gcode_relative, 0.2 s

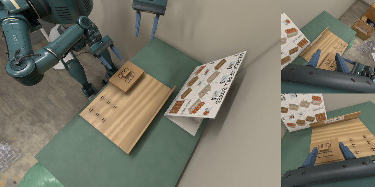R 428 -19 171, 79 13 -59, 17 -99 1, 69. L 539 54 375, 37 -52 -77, -81 -58 0, 48. Camera 807 -271 739, -26 35 -90, 70 71 8

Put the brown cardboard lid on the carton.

T1 G91 G1 X-5.3 Y-5.5 Z3.5
T2 G91 G1 X0.0 Y0.1 Z0.0
